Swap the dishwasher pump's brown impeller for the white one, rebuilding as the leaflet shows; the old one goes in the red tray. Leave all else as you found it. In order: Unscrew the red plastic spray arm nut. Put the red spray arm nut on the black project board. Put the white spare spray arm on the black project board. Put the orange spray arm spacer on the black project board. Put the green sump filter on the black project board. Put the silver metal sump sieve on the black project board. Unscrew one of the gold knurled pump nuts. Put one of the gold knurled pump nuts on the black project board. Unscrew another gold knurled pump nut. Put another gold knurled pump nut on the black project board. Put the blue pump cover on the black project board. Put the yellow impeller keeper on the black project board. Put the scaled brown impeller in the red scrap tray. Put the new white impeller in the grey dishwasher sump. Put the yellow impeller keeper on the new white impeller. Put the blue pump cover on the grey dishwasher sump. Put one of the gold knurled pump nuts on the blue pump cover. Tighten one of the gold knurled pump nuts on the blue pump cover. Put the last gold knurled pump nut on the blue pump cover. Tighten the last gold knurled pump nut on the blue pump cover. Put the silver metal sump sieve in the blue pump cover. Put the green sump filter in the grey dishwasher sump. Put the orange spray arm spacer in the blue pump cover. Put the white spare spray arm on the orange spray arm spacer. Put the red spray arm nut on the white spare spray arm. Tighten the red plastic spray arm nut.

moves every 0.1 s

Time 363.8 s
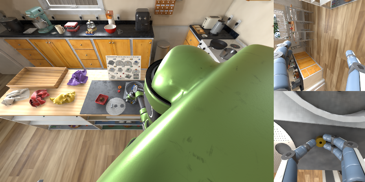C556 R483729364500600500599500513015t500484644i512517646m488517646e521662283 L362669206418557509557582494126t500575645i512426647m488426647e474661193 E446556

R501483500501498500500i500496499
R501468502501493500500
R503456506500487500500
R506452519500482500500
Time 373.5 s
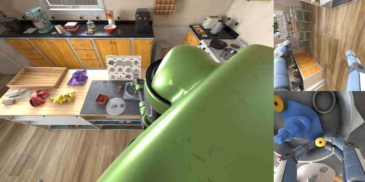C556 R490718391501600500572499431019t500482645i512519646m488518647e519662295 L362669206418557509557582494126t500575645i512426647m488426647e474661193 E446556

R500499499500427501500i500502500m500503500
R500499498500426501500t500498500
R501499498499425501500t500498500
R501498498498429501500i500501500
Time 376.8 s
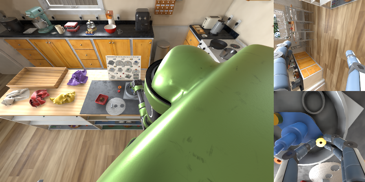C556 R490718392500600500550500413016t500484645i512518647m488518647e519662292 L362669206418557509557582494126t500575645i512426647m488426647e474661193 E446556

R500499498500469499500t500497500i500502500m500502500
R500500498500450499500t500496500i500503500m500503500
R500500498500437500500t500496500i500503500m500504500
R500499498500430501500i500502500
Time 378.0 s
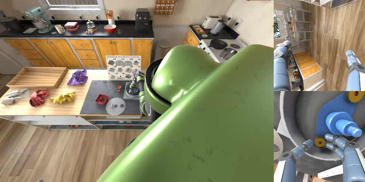C556 R490717390500600500582500557028t500477645i512522647m488522647e517657315 L362669206418557509557582494126t500575645i512426647m488426647e475660193 E446556

hold
R500499499500501500500t500503500i500496500m500495499
R500499499500502500500t500505500i500494500m500494499
R500499499500504500500t500505500m500494500
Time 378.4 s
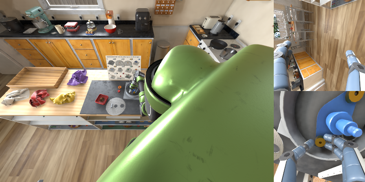C556 R490717390500600500583500556021t500480645i512518647m488518647e517657315 L362669206418557509557582494126t500575645i512426647m488426647e474660193 E446556

R501499499500505500500t500505500i500495500m500495500
R501499499500507500500t500501500i500498500m500499500
R500499499501510500500t500503498i500496498m500497498
R500500499501522500500t500507497i500494497m500495498
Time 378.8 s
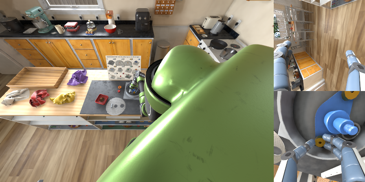C556 R490717390500600500588500548017t500482645i512516647m488517646e517657314 L362669206418557509557582494126t500575645i512426647m488426647e474660193 E446556

R500500499501537500500t500506498i500495498m500496498
R500499500500553500500m500496498
R500499500500564500500t500506498i500495498
R500499500500570500500t500507498i500494498m500495499
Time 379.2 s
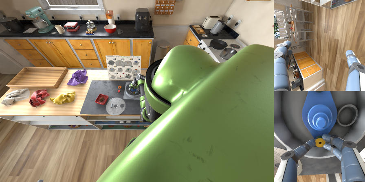C556 R490718391501600499600499491016t500483645i512515646m488516646e518660306 L362669206418557509557582494126t500575645i512426647m488426647e474660193 E446556

R500499500501572500500t500508497m500494499
R500499501502572500500i500493498
R500499501502569500500t500508497m500494498
R500498501503551501500
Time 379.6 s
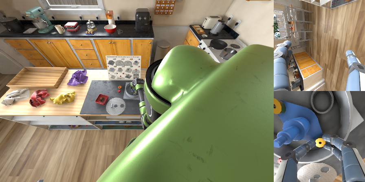C556 R490718391501600498563498422015t500483644i512515646m488516646e519662295 L362669206418557509557582494126t500575645i512426647m488426647e474660193 E446556

hold
hold
R499498500501503500500
hold
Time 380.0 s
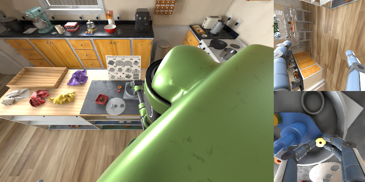C556 R490718391500600500549500413015t500484644i512516647m488516646e519662292 L362669206418557509557582494126t500575645i512426647m488426647e474661193 E446556

hold
hold
R500499499500500500500
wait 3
R500499500500497500500t500505498i500495498m500496498
R499499500500492500500t500501500i500499500m500499500
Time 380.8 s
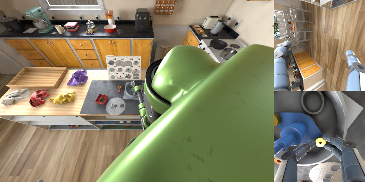C556 R490718391500600500550500413015t500484644i512516647m488517646e519662292 L362669206418557509557582494126t500575645i512426647m488426647e474661193 E446556

R499499500500476499500t500499500i500501500m500501500
R499499499500457499500t500497500i500502500m500502500
R500499498500441500500t500496500i500503500m500503500
R500500498500431500500m500503500
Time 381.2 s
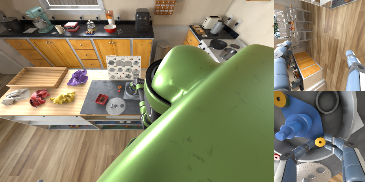C556 R490718391501600500584499445022t500480645i512519647m488519646e519662295 L362669206418557509557582494126t500575645i512426647m488426647e474661193 E446556

R500499499500427501500t500498500m500503500
R500499499499425501500i500502499
R500498498499425501500t500498500
R501498498499429501500t500498501
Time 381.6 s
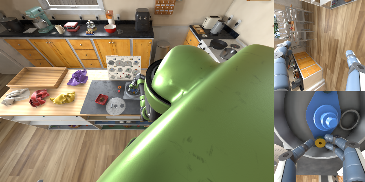C556 R490718391501600501597498525026t500478645i512521646m488522646e518659307 L362669206418557509557582494126t500575645i512426647m488426647e474660193 E446556

R501498498499448501500i500501500
R501498498498471501500
hold
hold
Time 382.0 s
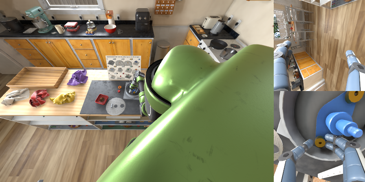C556 R490718390500600500583500556027t500477646i512522646m488522646e517657314 L362669206418557509557582494126t500575645i512426647m488426647e475660193 E446556

hold
hold
R500499499500501500500t500505500i500496500m500495500
R500499499500502500500
R500499499500503500500t500505500i500496500
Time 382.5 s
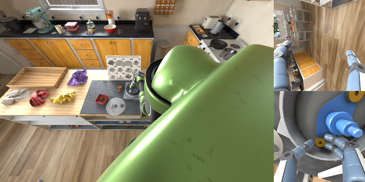C556 R490718390500600500583500556021t500480646i512519646m488518646e516657315 L362669206418557509557582494126t500575645i512426647m488426647e474660193 E446556

R500499499500505500500t500505500i500496500m500495500
R500499499501507500500i500496500
R500499499501510500500t500502499i500499500m500499499
R500499499501522500500t500505498i500498499m500497498
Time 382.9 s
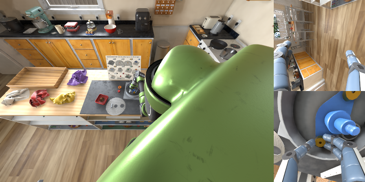C556 R490718390500600500586500551017t500483646i512517647m488517647e517658314 L362669206418557509557582494126t500575645i512426647m488426647e474660193 E446556

R500499500500537500500t500508496i500495498m500494497
R500499500500553500500t500508497m500493498
R500499501500564500500t500506498i500496499m500495499
R500499501501570500500
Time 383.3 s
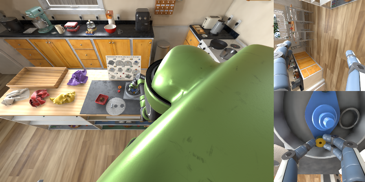C556 R490718391501600499600499501015t500484645i512517646m488517646e518660306 L362669206418557509557582494126t500575645i512426647m488426647e475660193 E446556

R500499501501572501500
R500499500502572501500t500507497m500494498
R500499501502569501500t500508497i500494498m500493498
R500498501502551501500t500509497
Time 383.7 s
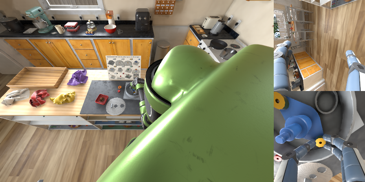C556 R490718391501600499570498428015t500484645i512517646m488516646e519662295 L362669206418557509557582494126t500575645i512426647m488426647e474661193 E446556

hold
R500498500502511500500m500492497
hold
hold
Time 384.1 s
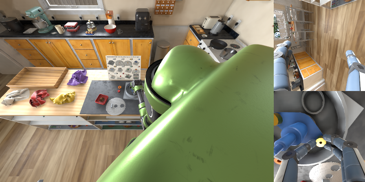C556 R490718391500600500550500413015t500485645i512517646m488517647e519662292 L362669206418557509557582494126t500575645i512426647m488426647e474661193 E446556

hold
R500499500500498500500t500504499i500496499m500495499
R500499499500493500500t500501500i500499500m500499500
R500499499499476500500t500499500i500501500m500501500
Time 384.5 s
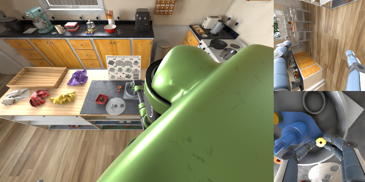C556 R490718392500600500553500415016t500484645i512518647m488518647e519662292 L362669206418557509557582494126t500575645i512426647m488426647e474661193 E446556

R500499498499457500500t500497500i500502500m500503500
R500500498499441500500t500496500i500503500m500504500
R500500498500432500500t500496500i500504500m500504500
R500499498500427501500i500502500
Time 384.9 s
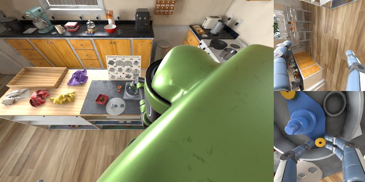C556 R490718391502600500593498464025t500480645i512521647m488521647e519661298 L362669206418557509557582494126t500575645i512426647m488426647e474661193 E446556

R500498498500426502500t500498500m500501500
R500498498499426501500t500498500
R501498498499430501500
R501498498498449501500
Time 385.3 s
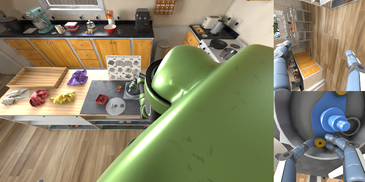C556 R490718391501600502594498535027t500478646i512522647m488522647e517659310 L362669206418557509557582494126t500575645i512426647m488426647e474660193 E446556

R501498497498471501500
hold
hold
hold
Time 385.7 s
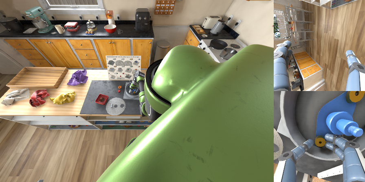C556 R490717390500600500582500557027t500477646i512522647m488522647e517657315 L362669206418557509557582494126t500575645i512426647m488426647e475660193 E446556

hold
R500500500500501500500t500505500i500494500m500494500
R500500500500503500500
R500500500500504500500t500505500i500494500m500494500
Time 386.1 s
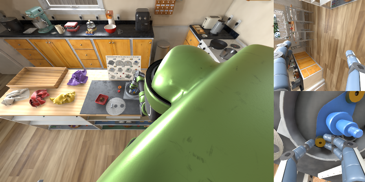C556 R490718390500600500583500556019t500481646i512517647m488518647e517657315 L362669206418557509557582494126t500575645i512426647m488426647e475660193 E446556

R501499499500505500500i500498500m500498500
R500499499500507500500t500503499i500498499m500497499
R500499499501510500500t500506498i500495498m500495498
R500499499501522500500m500494498
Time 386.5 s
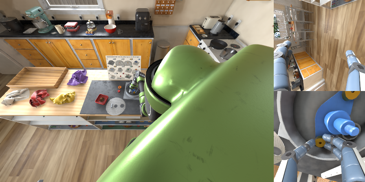C556 R490718390500600500588500548016t500483645i512516647m488517647e517657314 L362669206418557509557582494126t500575645i512426647m488426647e474660193 E446556

R500499499501537500500t500507498i500494498m500493498
R500499500500553500500
R500499500500564500500
R500499500500570500500
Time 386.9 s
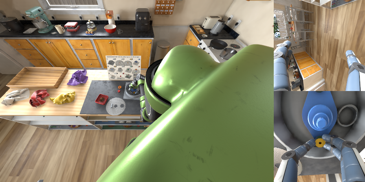C556 R490718391501600499600499491015t500483645i512515646m488516647e518660306 L362669206418557509557582494126t500575645i512426647m488426647e474660193 E446556

R500499500501572500500
R500499500501572500500t500508497i500494498m500493497
R500498501502569501500t500509496i500493498m500492497
R499498501503551501500
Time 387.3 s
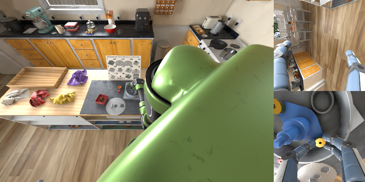C556 R490718391501600498570498428015t500484645i512515646m488516647e519662295 L362669206418557509557582494126t500575645i512426647m488426647e474660193 E446556

hold
R499498500502511500500t500508497i500492497
hold
hold
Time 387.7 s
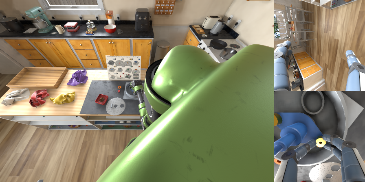C556 R490718391500600500549500413015t500484645i512516647m488516647e519662292 L362669206418557509557582494126t500575645i512426647m488426647e474661193 E446556

hold
R500499499500500500500
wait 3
R499499500500497500500t500505498i500495498m500494498
R499498500500492500500t500501500i500499500m500499500
R499499499500476499500t500499500i500501500m500501500
